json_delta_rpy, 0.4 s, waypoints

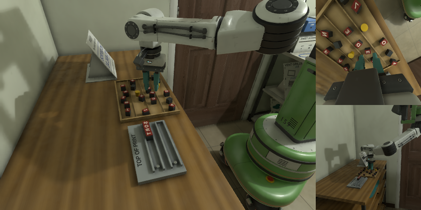R 776 40 63, 0 0 -100, -92 38 0, 26. Base. Camera 863 634 412, -15 -79 -59, -98 18 0

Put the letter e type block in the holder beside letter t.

{"arm": {"position": {"x": 0.5, "y": -0.2, "z": -29.6}, "rotation": {"roll": -0.1, "pitch": 0.0, "yaw": 0.1}}}
